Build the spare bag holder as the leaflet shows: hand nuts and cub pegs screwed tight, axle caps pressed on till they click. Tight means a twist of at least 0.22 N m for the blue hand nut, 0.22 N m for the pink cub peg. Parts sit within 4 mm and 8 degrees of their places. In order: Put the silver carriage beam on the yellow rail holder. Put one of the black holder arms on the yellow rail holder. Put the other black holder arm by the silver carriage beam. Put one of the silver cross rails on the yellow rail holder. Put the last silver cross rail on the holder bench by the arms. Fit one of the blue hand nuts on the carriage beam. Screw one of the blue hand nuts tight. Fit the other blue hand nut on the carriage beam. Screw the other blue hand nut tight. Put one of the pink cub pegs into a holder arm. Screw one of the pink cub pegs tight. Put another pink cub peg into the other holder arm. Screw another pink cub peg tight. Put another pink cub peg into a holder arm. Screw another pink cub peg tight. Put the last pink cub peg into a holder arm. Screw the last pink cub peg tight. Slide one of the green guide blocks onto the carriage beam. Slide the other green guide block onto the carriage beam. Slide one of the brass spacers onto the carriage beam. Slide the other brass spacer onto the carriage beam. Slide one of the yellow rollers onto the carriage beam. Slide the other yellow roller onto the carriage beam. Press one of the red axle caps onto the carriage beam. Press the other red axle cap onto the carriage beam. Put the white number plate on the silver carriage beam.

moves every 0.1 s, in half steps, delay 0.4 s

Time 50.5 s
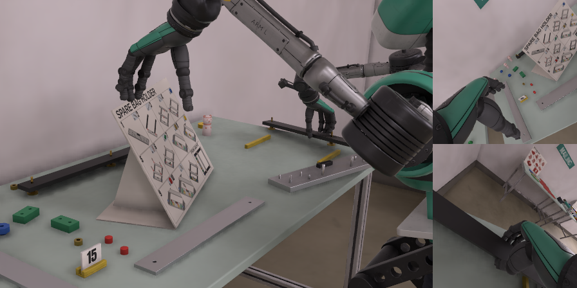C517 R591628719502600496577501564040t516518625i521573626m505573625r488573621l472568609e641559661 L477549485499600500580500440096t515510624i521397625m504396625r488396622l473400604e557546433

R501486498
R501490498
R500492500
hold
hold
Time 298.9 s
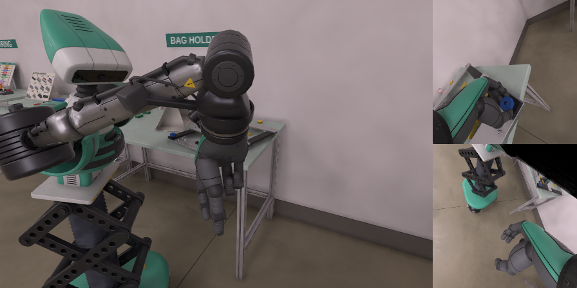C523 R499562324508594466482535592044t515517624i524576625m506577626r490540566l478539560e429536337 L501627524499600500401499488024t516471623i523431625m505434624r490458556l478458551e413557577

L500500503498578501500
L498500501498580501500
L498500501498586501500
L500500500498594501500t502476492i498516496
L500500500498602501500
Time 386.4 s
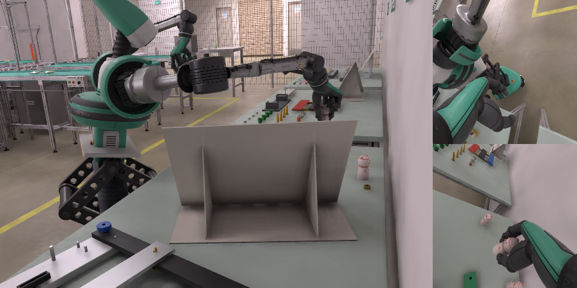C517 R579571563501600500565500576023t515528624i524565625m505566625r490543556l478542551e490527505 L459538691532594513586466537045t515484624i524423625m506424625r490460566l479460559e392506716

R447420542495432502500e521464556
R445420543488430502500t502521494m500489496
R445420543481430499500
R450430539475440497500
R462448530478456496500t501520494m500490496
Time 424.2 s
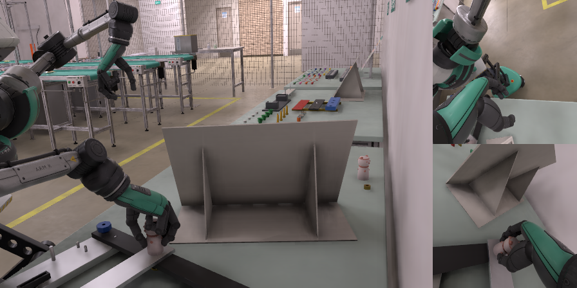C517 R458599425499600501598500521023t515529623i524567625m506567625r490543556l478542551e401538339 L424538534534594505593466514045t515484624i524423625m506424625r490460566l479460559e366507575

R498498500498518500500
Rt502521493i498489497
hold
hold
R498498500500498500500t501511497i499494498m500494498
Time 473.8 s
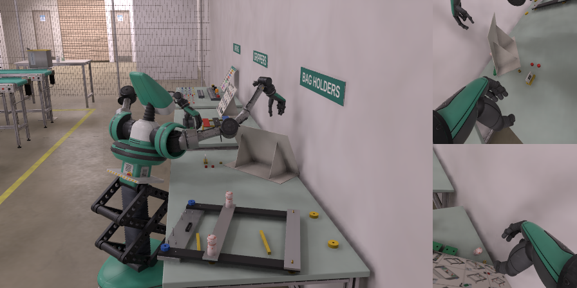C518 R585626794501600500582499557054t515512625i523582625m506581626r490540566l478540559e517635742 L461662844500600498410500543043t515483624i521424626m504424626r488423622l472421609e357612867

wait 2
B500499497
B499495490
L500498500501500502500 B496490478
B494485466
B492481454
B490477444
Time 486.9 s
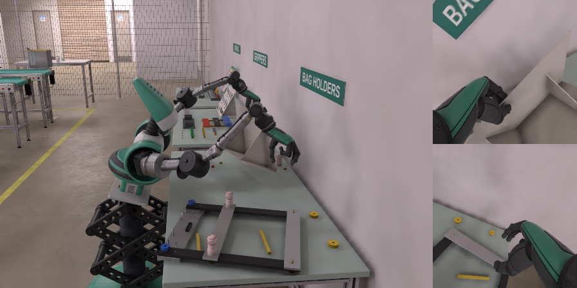C518 R563626594500600500598500482054t515512625i523582625m506581626r490540566l478540559e478635605 L547620754499600500400499493000t517460622i521447625m503450624r488453621l472449609e457604797

L474498454500548500500r501504498
L474498456500548500500
L474498456500548502500
L474498456498548502500
L474496456498548500500e513508493
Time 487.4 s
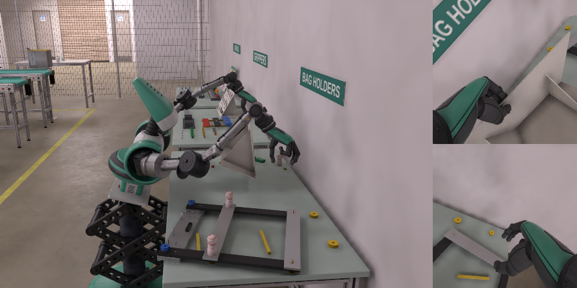C518 R563626594500600500598499482054t515512625i523582625m506581626r490540566l478540559e478635605 L541620744499600500405499531000t516460622i521447625m503450624r488454620l472449609e456606799

L472496456500548500500
L472496454500548500500t497475487i498522488
L474498454500548502500
L474500456500548502500
L474500456500548502500
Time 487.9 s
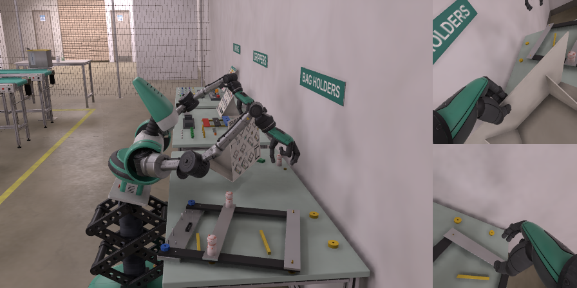C518 R563626594500600500598500482054t515512625i523582625m506581626r490540566l478540559e478635605 L533620732500600500429500571000t516460622i521447625m503450624r488454620l472449609e460610799

L474500456500548500500e522506472
L474500454498548500500e521504470
L472502454500548500500e523506466
L474506456500548502500e525506460
L474512456500548502500
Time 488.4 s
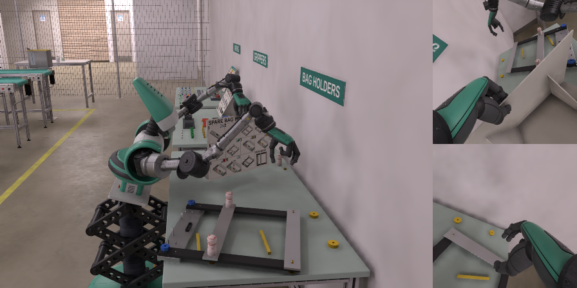C518 R563626594500600500598500482054t515512625i523582625m506581626r490540566l478540559e478635605 L527620722499600499461500592000t516461622i522447625m503450624r488454621l472449609e465612794

L475522458500546502500
L482530470500532500500
L489536485500516500500
L494532498
L498522500
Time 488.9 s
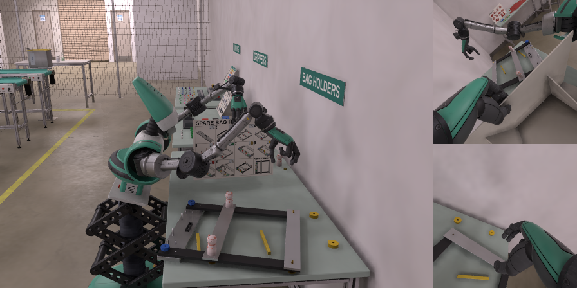C518 R563626594500600500598500482054t515512625i523582625m506581626r490540566l478540559e478635605 L521622710499600499503501600000t516461622i522447625m503450624r488454621l472449609e471614786

L500512500
L498508500
hold
hold
hold
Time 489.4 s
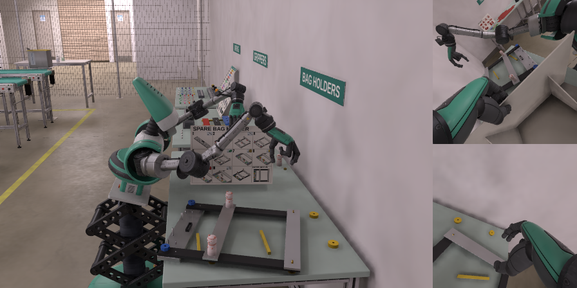C518 R563626594500600500598500482054t515512625i523582625m506581626r490540566l478540559e478635605 L519630708499600498514502599000t516461622i522447625m503450624r488454621l472449609e474619785

L500506500502500500500
L500518498
L500528498t496474487e497504510
L498530500e497506514
L498526502
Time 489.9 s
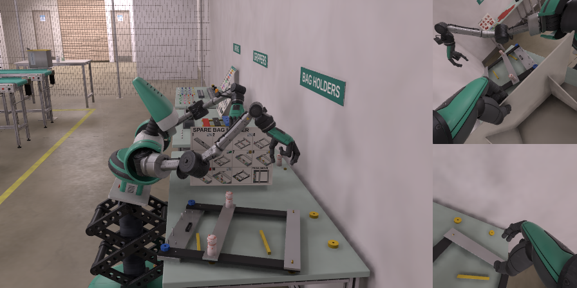C518 R563626594500600500598500482054t515512625i523582625m506581626r490540566l478540559e478635605 L519631708499600499514502599000t516461622i522447625m503450624r488454621l472449609e474619786

L498522500
L498514500
L500508502
L499502512
L498506522
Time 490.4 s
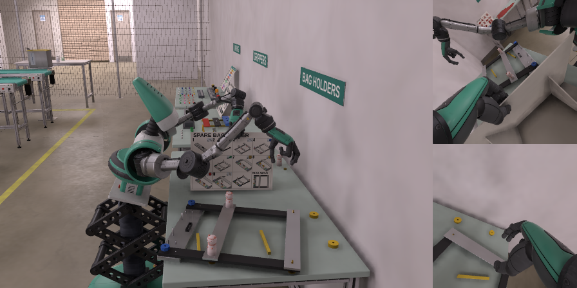C518 R563626594500600500598500482054t515512625i523582625m506581626r490540566l478540559e478635605 L519638707499600499514501599000t516461622i522447625m503450624r488453621l472449609e474621788

L497510534
L497512542
L496518550502502500500
L496522552504502500500
L496526552506500500500i498521488m501506497e481508535
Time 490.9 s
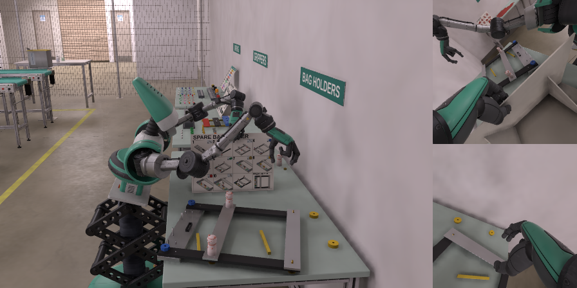C518 R563626594500600500598499482054t515512625i523582625m506581626r490540566l478540559e478635605 L518640710499600499514501599000t516461622i522448625m503450624r488454620l472449609e474623791

L496528548508500501500
L497528542
L497528536508502501500t497471486i499520490r500501499
L500526528
L500524520
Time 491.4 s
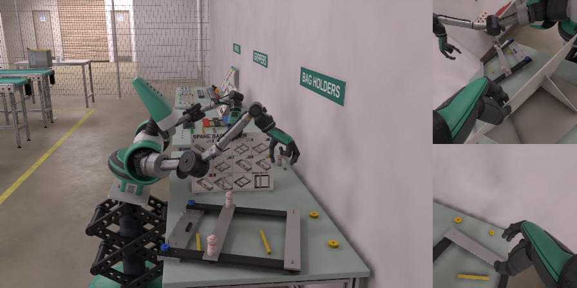C518 R563626594500600500598499482054t515512625i523582625m506581626r490540566l478540559e478635605 L518643723500600500514500599000t515463623i521449624m503451623r488455620l472449609e470626799

hold
hold
hold
L502516496t498476490i499516492m501505498r501500500
L502514494t499492498i500505498m501502500r501500500
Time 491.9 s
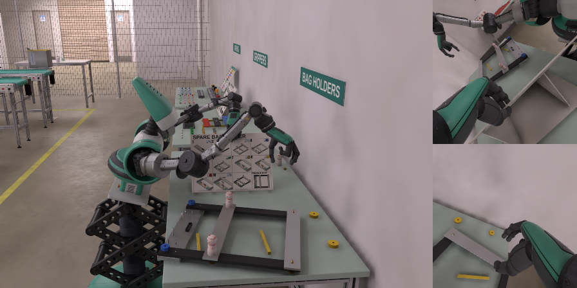C518 R563626594501600500598499482054t515512625i523582625m506581626r490540566l478540559e478635605 L517646730501600500514500599001t515465623i520448624m503449623r488455619l472449609e466629805

Lt499500500i499500500m500499500r500499500l500499500
Lt499500500i499498500m499498500r499498500l500498500
L500508496t499499499i500497500m499498500r499498500l500497500
L498498498t499499499i500497500m500497500r499497500l500497500
L498490500t499503499i500492500m500492500r499492501l500494500
L498482500t499511500i500484500m500485500r500482501l500484500
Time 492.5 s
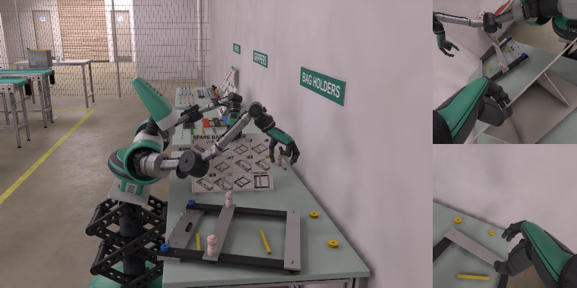C518 R563626594500600500598499482054t515512625i523582625m506581626r490540566l478540559e478635605 L517647730501600501514499599006t516469624i521447624m503449624r489454619l472449609e467629805

L498470498502500500500t499519500i500480500m500480501r499479502l500479500
L498460498t500513501i500486501m501485502r501485501l500485500
L498456500504500500500t500504501i500494501r500488501l500490500e501472482
L500456500t501497501r500492500
L500468500m500499500
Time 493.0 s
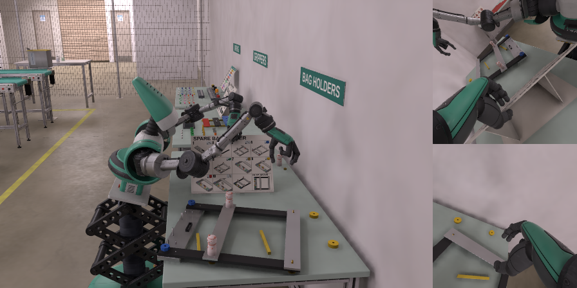C518 R563626594500600500598499482054t515512625i523582625m506581626r490540566l478540559e478635605 L517645730500600504515496599027t515476623i521433624m503436624r487440620l472436610e468627803

L500480500m500499500r500498500
hold
hold
hold
hold
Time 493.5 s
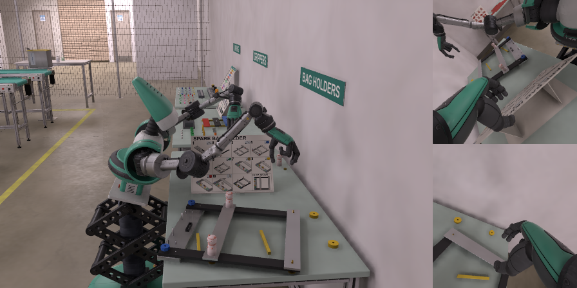C518 R563626594500600500598499482054t515512625i523582625m506581626r490540566l478540559e478635605 L517636729500600506515494599044t515483625i521424625m504424626r487424621l472422610e468623800

hold
Rt500497500i500503501m500501500r500500501
Rt500490501i499510502m500508501r500499514l501498506
Rt500482500i498519500m499516501r498511539l501500526
Rt500480498i498518498m498521499r497542553l497523546
Rt500486497i498512497m498517498r496567538l492559537
Rr500549515l492562514
Rr501524500l496536497
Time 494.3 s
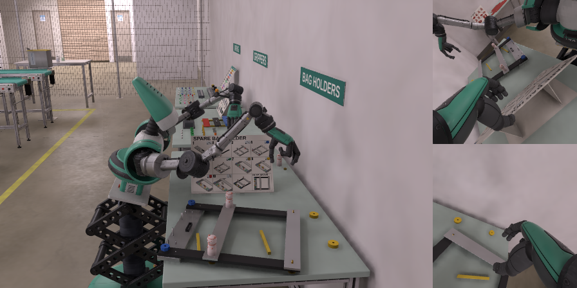C518 R563626594500600500598499482067t515506625i523590627m506587626r490538575l479538564e478635605 L517635729500600506515494599044t515482625i521424625m504424625r487423621l472422610e468622799

Ri500501500r501509498l500512495
Rl501504498
hold
R498500502t500508502i500494502m500497501r500498500l500494503 L498498502500498500500
R493500517500492500500t500515502i500489501m500491500r500492500l500493504 L496498520498490500500
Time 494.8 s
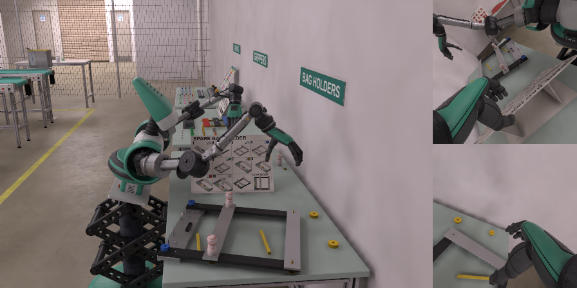C518 R563626594500600500598500482096t515488623i521605624m504607625r488602623l471599605e478635605 L517635729500600506515494599044t515482625i521424625m504424625r487423621l472422610e468622799

R487502539502484498500t500517502i500488501m500487501r500488500 L495498542496480500500
R478502570502472498500t500513500i500490499m500488500r500489500l501494503 L490498573492468499500
R470504596500462500500t500511500i500490500m500488500r500488500l501491503 L486496597490458499500e429520580
R467504608500456500500t500511500i500489500m500488500r500488500l500491502 L483496611492450499500e419518580
R465504609500456502500t500505500i500488500m500488500r500488500l500489501 L483496611496450500500e420518568
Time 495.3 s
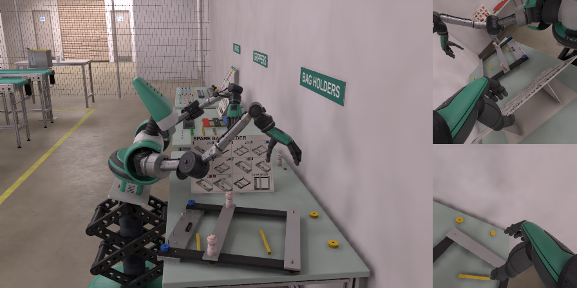C518 R562626596501600500599499486085t515499624i521596626m504600625r488601622l472597606e478635605 L517635732500600505510495599044t515482625i521424625m504424625r487423621l472422610e467622801

R465504607502456502500t500504500i500495500m500493500r500490500l500495500 L483494609500450500500
R465506609502456500500t500502500i500495500m500495500r500495500l500496500e504512502 L485494607500450500500
R467506610502456500500t500503500m500496500r500497500l500497500e498504498 L485496609500450500500
R467506610500456502500m500498500e504496504 L485496609502450500500
R467504610502454502500t501510498i500494499m500497499e511500515 L483496609502450500500
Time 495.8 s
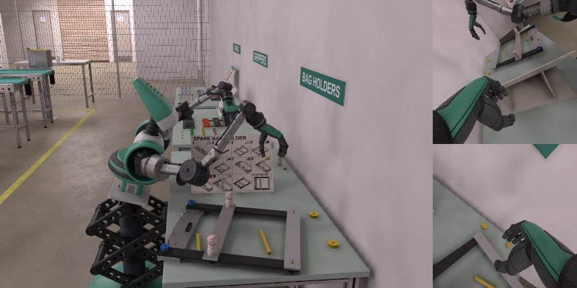C518 R555627620501600500598499519051t515514625i521579625m504581626r488581622l473583609e479643604 L514634757500600500471500596044t515482625i521424625m504424625r487423621l472422610e451627818

R465506609502454500500t500501500i501500500m500499500e520502524 L483496607502450500500
R465504609502456500500t500498500i500501500e516498521 L485496607502450500500
R467506610502456500500m500501500e518494526 L485496607502450500500
R467504610502456500500i500501500 L485496609500450500500
R467506610500456500500 L485494609500450500500
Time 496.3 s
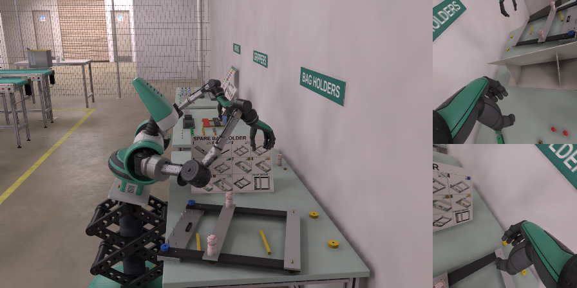C518 R546629648501600500583499555038t515521624i521574625m504576625r488577622l473579609e480645605 L510634784500600500433500574044t515482625i521424625m504424625r487423621l472422610e434633828

R467506610500456502500 L485496609502450500500
R467506608502456502500 L485496609502450500500
R467504608502456500500 L485496607502450500500
R465506607502456500500 L485496605502452500500
R465504607500456500500 L487496585502462500500
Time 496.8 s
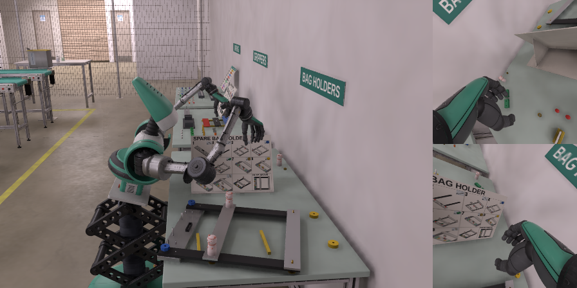C518 R536631678501600500553500585044t515517624i521576625m504576625r488577622l473579609e487645616 L507632815500600500406500533044t515482625i521424625m504424625r487423621l472422610e422638832

R467506608500458500500 L491498559502474500500
R467506608500458500500e516488576 L498498528502486500500
R467506606502458500500e510484573 L499498510
R470504596502460500500e505476565 L500498500
R473504584502466498500e500468550
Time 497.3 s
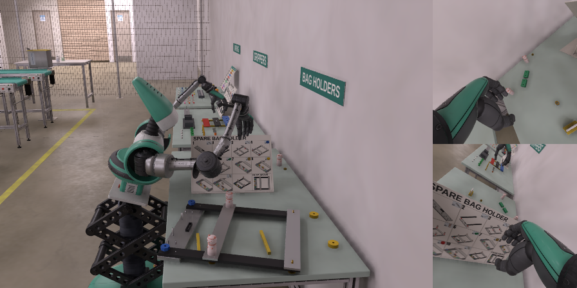C518 R528632703500600500520500598044t515517624i521576625m504576625r488577622l473579609e492644630 L504631837500600500400500499044t515482625i521424625m504424625r487423621l472422610e419640832

R479504564500474500500e495470534
R484502545500482500500e496470524
R492500527502488500500e495480510
R495500516e499486508
R497498508502496500500e498492502
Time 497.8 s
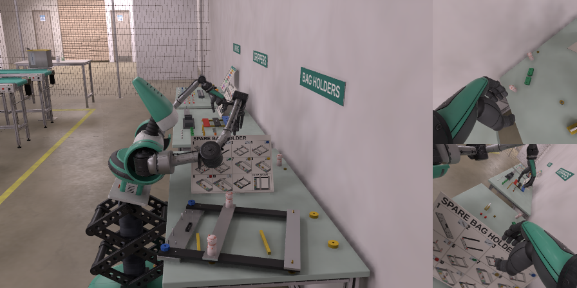C518 R521634728500600500487500599044t515517624i521576625m504576625r488577622l473579609e495639647 L504631840500600501400500494044t515482625i521424625m504424625r487423621l472422610e419640832

R498500504
hold
hold
hold
R498514500t500502500i500498500m500498500r500498500l500499500
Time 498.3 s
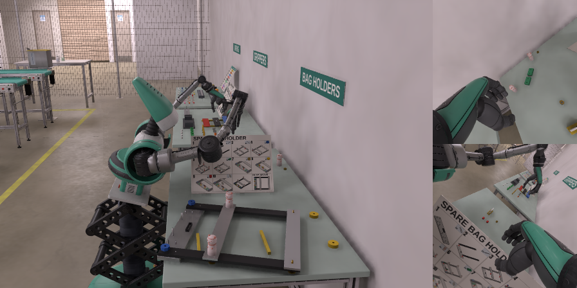C518 R519634733500600500478499598044t515517624i521576625m504576625r488577622l473579609e494634651 L504631839500600501400500495044t515482625i521424625m504424625r487423621l472422610e419640832

R496532502498500498500t500504500m500499500l500498500
R496548500t501509499i500496500m500498500
R498552500t500502500i500499500m500499500
R500544500t500498500
R498528500i500501500
R498512500i500501500
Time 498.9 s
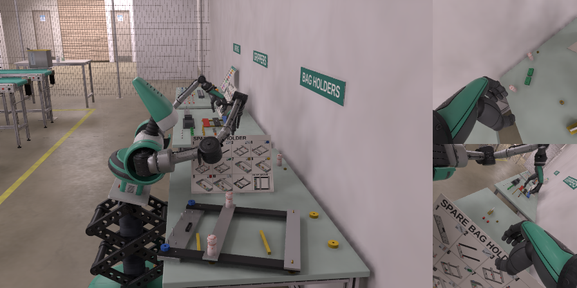C518 R519637734500600500478500598041t515519624i521575625m504575625r488575622l473578609e494636650 L504631839500600501400500495044t515482625i521424625m504424625r487423621l472422610e419640832

R500506500
R500502500
hold
hold
hold
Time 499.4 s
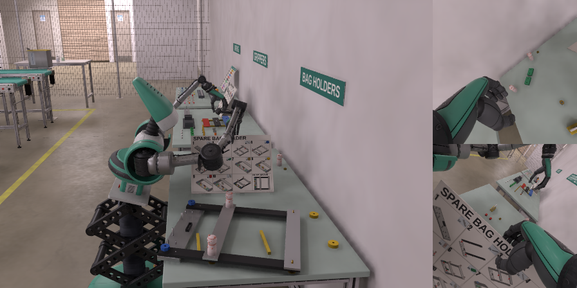C518 R518646734501600500478500598039t515520624i521574625m504574625r488575622l472577609e495642647 L504631839500600501400500495044t515482625i521424625m504424625r487423621l472422610e419640832

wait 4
R498498500t500504500i500495500m500496500r500495500l500496500
hold
Rt500504500i500495500m500496500r500495500l500496500
Rt500503500i500495500m500496500r500495500l500495500
Rt500503500i500495500m500496500r500495500l500495500
Rt500503500i500495500m500496500r500495500l500495500
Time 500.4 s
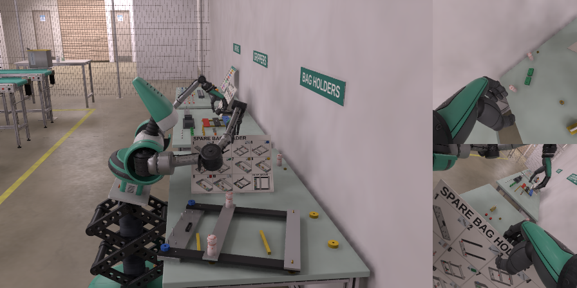C518 R518647734501600500478500598034t515522624i521571625m504571625r488571622l472574609e495642647 L504631839500600501400500495044t515482625i521424625m504424625r487423621l472422610e419640832

Rt500503500i500495500m500496500r500495500l500495500
Rt500504500i500495500m500496500r500495500l500495500
Rt500504500i500495500m500496500r500495500l500494500
Rt500504500i500495500m500496500r500494500l500494500
Rt500504500i500494500m500496500r500494500l500494500
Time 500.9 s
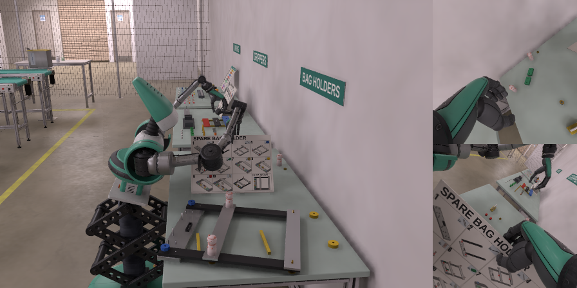C518 R518647734501600500478500598024t515526624i521564625m504566625r488565622l472568609e495642647 L504631839500600501400500495044t515482625i521424625m504424625r487423621l472422610e419640832

Rt500504500i500494500m500496500r500494500l500494500
Rt500504500i500494500m500495500r500494500l500494500
Rt500502500i500500499m500495500
Rt499500500m500495500
Rm500495500
